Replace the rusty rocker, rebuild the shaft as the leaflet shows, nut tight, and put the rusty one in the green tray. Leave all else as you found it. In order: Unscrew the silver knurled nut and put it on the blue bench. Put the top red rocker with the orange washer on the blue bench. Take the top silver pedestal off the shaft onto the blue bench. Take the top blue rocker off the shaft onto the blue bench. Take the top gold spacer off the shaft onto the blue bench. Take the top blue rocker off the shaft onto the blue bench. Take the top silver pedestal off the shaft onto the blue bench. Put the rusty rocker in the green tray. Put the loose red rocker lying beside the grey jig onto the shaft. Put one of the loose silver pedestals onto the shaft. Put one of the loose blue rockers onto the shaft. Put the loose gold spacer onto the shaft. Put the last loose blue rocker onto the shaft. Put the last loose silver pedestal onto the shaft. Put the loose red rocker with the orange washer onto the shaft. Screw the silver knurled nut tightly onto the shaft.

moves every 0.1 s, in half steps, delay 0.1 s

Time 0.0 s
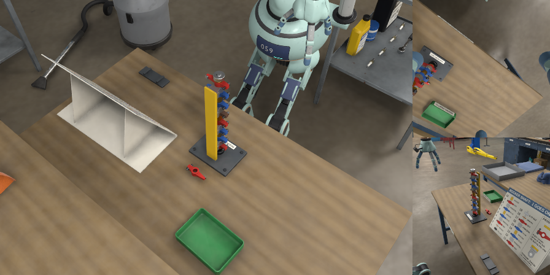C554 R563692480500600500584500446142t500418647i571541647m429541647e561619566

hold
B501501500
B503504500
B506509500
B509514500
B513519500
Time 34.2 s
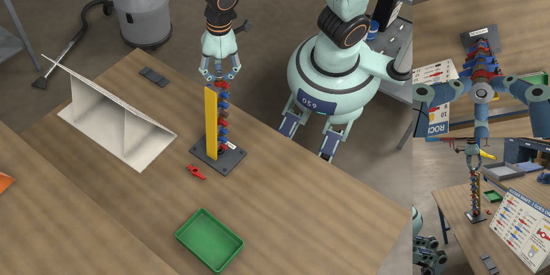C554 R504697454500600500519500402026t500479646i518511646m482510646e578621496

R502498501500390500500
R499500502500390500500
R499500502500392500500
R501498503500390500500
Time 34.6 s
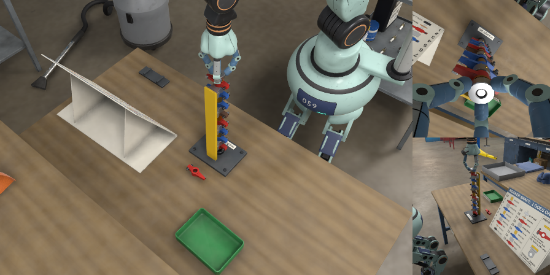C554 R504697454500600500585500448026t500479646i518511646m482510646e578621496

R499500502500390500500
R499500502500398500500m513495494
R499498502499438502500
R499500502499478502500
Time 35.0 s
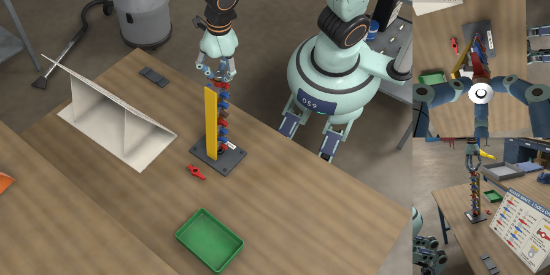C554 R504697454500600500598500521026t500479646i518511646m482511646e578621496

hold
hold
Rt500507497i491492495m510496495
R499500502500510500500t500502499i497497499m504499499
R499500502500548500500t500499500i501501500m499500500
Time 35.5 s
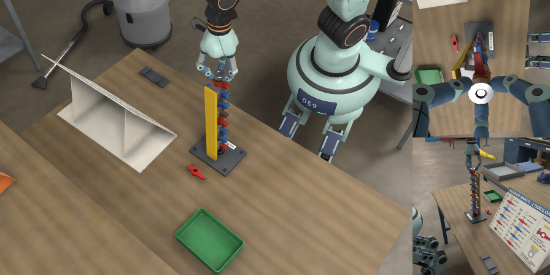C554 R504697454500600500597500525026t500479646i518510646m482511646e579621496

R500500500500588500500t500497500i503502500m497501500
R500500500501610498500t500495500i504503500m495501500
R500500500501610498500t500493500i506504500m494502500
R500500500500612500500t500495500i504503500
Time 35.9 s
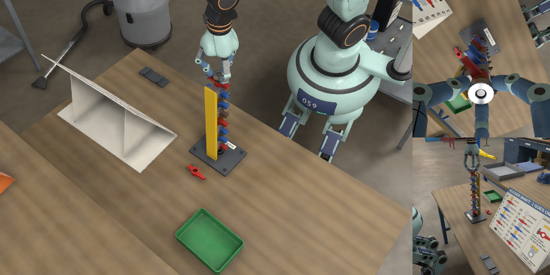C554 R504697454500600500596500471032t500475646i521512646m479512646e578621496

R500500500500608500500t500498500
R500500500500610500500
R498500499500612500500
R500500500500612500500
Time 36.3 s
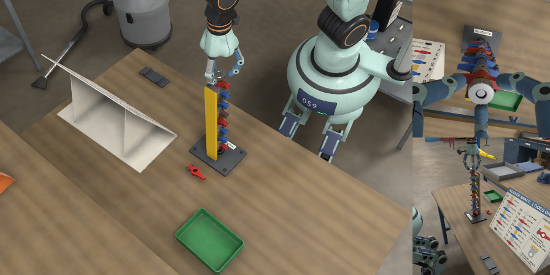C554 R504697454500600500543500410042t500471646i525515646m475514647e578621496

R500500500500608500500
R500500500500608500500
R500500500500610500500
R500500500500610500500
